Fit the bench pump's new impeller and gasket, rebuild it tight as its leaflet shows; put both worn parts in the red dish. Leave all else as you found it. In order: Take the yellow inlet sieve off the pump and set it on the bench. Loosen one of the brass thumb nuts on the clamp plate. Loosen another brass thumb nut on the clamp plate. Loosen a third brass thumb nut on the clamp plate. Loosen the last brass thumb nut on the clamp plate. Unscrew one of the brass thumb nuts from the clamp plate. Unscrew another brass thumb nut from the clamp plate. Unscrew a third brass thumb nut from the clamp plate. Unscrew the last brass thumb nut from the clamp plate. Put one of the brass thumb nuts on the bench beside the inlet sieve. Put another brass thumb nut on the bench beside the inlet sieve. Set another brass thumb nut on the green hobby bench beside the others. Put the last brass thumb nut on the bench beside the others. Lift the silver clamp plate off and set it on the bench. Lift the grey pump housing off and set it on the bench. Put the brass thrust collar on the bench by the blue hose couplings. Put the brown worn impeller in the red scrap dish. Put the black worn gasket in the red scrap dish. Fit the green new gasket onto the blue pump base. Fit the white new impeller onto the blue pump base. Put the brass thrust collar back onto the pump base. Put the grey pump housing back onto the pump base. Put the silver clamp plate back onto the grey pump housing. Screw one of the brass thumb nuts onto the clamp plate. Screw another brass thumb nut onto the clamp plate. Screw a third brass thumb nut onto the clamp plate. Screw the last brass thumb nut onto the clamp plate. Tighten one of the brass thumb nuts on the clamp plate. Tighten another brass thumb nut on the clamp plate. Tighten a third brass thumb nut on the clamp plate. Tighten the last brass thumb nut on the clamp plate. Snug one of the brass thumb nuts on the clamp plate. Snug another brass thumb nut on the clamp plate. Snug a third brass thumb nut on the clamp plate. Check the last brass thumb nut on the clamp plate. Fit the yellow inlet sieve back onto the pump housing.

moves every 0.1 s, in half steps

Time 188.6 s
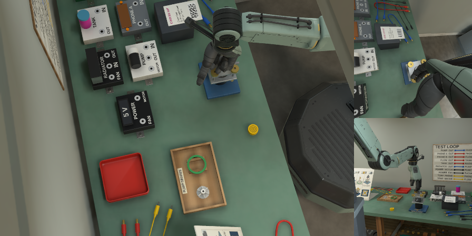C570 R521854413464584458554555564080t519506649i531605650m508606650r487548580e614795414

R492500513500576500500
R494500515500576498500
R494500513500570498500
R497508508500542500500
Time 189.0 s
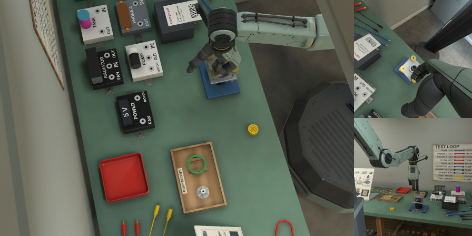C570 R519854417448584484581554524080t519506649i531605650m508605650r487548580e611793414

R500516502500508500500
R503514494500468500500
R501512488500438502500i501503500m500501500
R502512484500424502500i501505500
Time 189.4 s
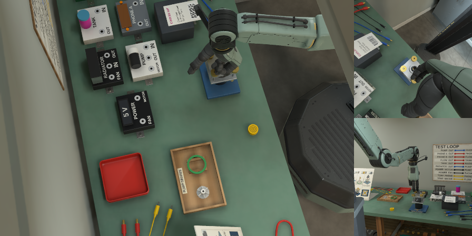C570 R520855416452584476575554537078t519506649i530602650m508604650r487548580e612794414

R504510484498420502500
R508510487498422502500i501506500m501502500
R510512487500422502500i501507500m501502500
R511512489498422502500i502507500
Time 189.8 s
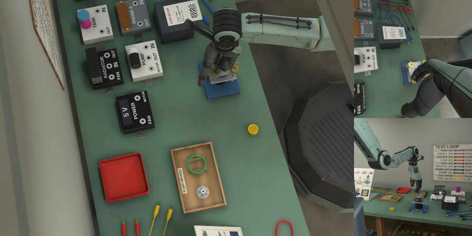C570 R523855412474584453542554573078t519507649i530602650m508605650r487548580e614796414

R513510491498424502500i502508500
R513512491498424502500m500503500
R513512493498424500500i502509500
R514512498498424500500
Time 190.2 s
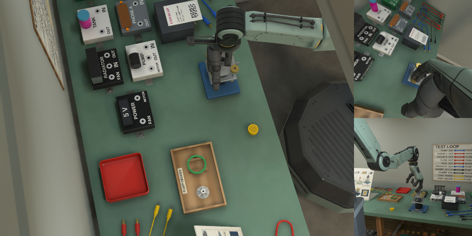C570 R527854411503585447496553584079t519507649i530603650m508606649r487548580e616797414

R516512498496424500500i503509500m500502501
R516512500496422500500i503510500
R514514504496422500500
R514514504496424500500i503510499m500501500
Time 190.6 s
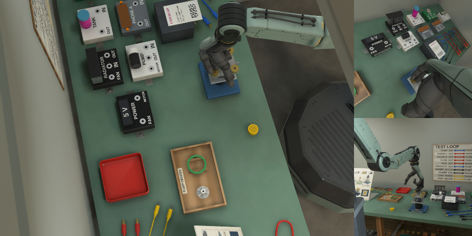C570 R530854412528585455455553572079t519507649i530604650m508606650r487548580e617797416

R513514506498424498500i503511499
R513514508498422498500
R513514510496420498500i503511499
R511514511496420498500i503512499
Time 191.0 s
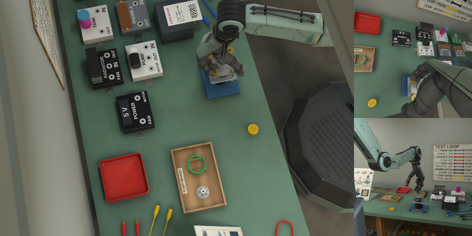C570 R534854416550585481421553530079t519507649i530604650m508606650r487548580e616797417

R509514511498422496500
R507512513498422496500i503512499
R505514513498420496500i503512499m499500500
R502514514500418496500i503512499m500499500
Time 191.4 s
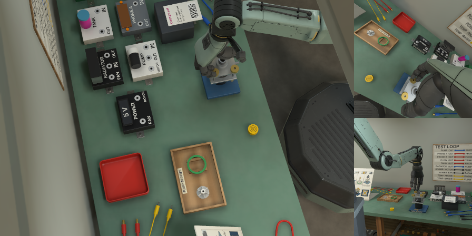C570 R534854420551585512417553481080t519507649i531605650m508607650r487548580e614795418

R502514514500418496500
R500514514501418494500i503512499
R496514514503418494500
R495516511502418496500
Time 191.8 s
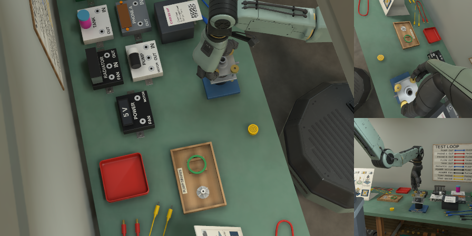C570 R532854424534585540443553437080t519507649i532606650m508606650r487548580e611793418

R495516509502420496500i502511499
R493516509503420494500
R491516509503418494500
R489516507504418496500
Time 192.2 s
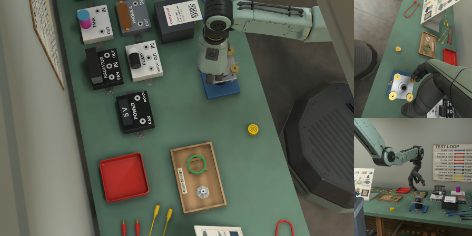C570 R528854426505585552490553416081t519507649i531607650m508606650r487548580e608791417

R489516505504420498500i501510500
R488516503504420498500
R488516501506418499500
R486518498506418499500i501509499
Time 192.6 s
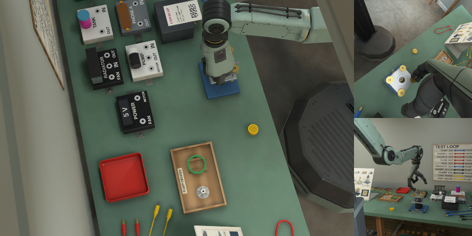C570 R524854426474585546540553425081t519507649i531608650m508606650r487548580e607790416

R486518496506420501500i502508499
R487516494504420502500i501504499
R489516493504418502500
R489512495506432503500i502501500
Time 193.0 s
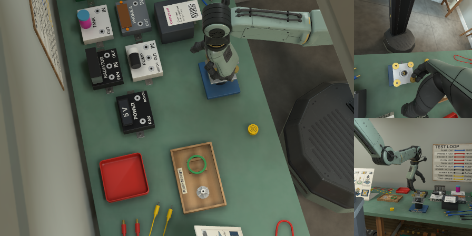C570 R521854422452585522576553461083t519506649i530611650m508605650r487548580e608791415

R492502499506464503500i502500500
R494496503i502499500
R496496502i501498500m500501500
R500496500502498502500i500497500
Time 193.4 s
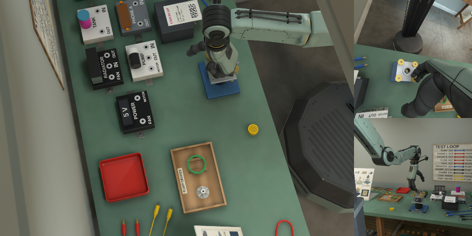C570 R519853422449584516580554474082t519506649i532610650m508606650r487548580e608791415

R502498498i499496500
Ri499496500
hold
hold
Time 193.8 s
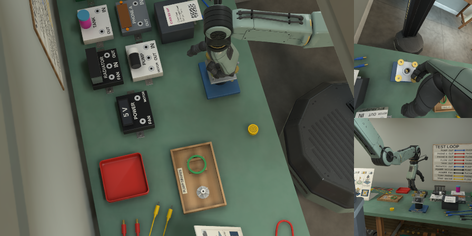C570 R519853422448584516580554475081t519506649i531606650m508606650r487548580e609791414

hold
hold
hold
hold
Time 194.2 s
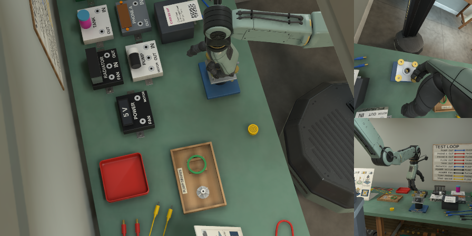C570 R519853422448584516580554475080t519506649i531606650m508606650r487548580e609791414

R502494504500520500500
R505488509500544500500
R507486511500562500500
R511488511500574500500
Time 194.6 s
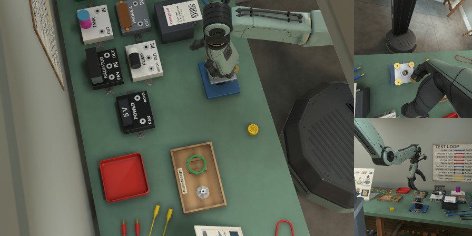C570 R521851424455584531569554453080t519506649i531606650m508606650r487548580e608791415

R513490510500578500500
R513494510500578500500
R513498512500578500500
R513500510500580500500
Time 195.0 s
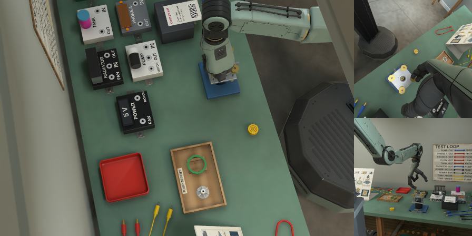C570 R525849427481584551530555422080t519506649i531606650m508606650r487548580e607790416

R515500508500580500500
R515500506500580502500
R515502506500582502500
R514500504498582500500
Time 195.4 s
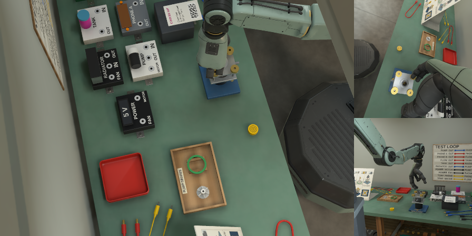C570 R529850429514584553477555419080t519506649i531606650m508606650r487548580e609791418

R512500501498580500500
R510500501500580500500
R508502501500582500500
R506500499500582500500
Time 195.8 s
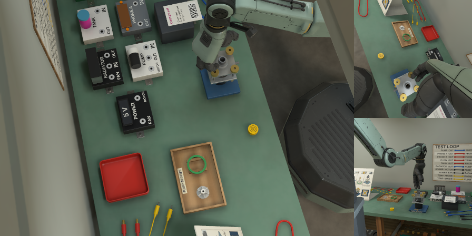C570 R533850428543584533434554448080t519506649i531606650m508606650r487548580e610792420

R504500498500580500500
R500500498500578500500
R498500498500578500500
R496500498500578500500
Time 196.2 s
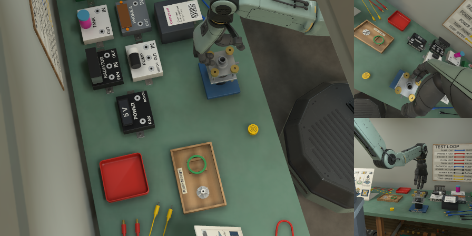C570 R533850427554584502416554496080t519506649i531606650m508606650r487548580e612794421

R494500497500578500500
R492500497500578498500
R488500499500578498500
R486500500502578500500
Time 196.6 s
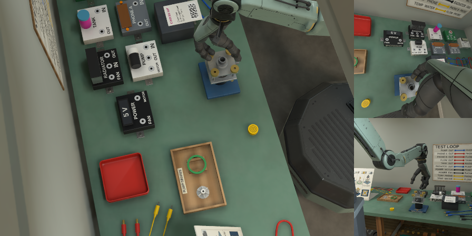C570 R531850425546584470429555544080t519506649i531606650m508606650r487548580e613795421

R486500500502576500500
R486500500500574500500
R486500502500576500500
R483500504500576500500
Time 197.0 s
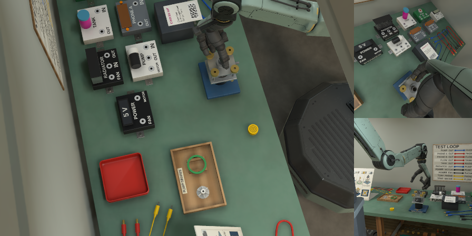C570 R527850424522584450466555577080t519506649i531606650m508606650r487548580e614795421

R483500506500574500500
R483500506500574500500
R483500506500576500500
R485500508500574498500
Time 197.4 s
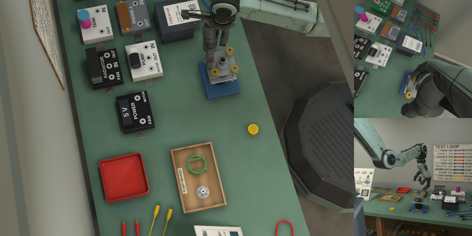C570 R522850426490584446515555582080t519506649i531606650m508606650r487548580e612794421

R487504509500574498500
R487510509500576500500
R489512509500570500500
R491512509500558500500
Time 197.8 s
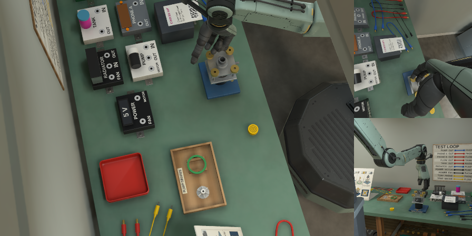C570 R518852428463584459557555561080t519506649i531606650m508606650r487548580e610792420

R495510507502538500500
R500506504500516500500
R500500500
hold
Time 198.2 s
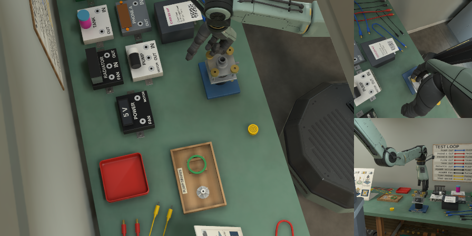C570 R517853429456583467567555550080t519506649i531606650m508606650r487548580e609792420

hold
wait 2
R502498500
hold
R502500500
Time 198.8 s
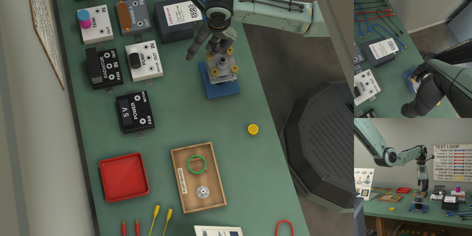C570 R517853429456583466566555551080t519506649i531606650m508606650r487548580e610792420

hold
hold
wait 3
R500514500502500498500
R500528500502496498500
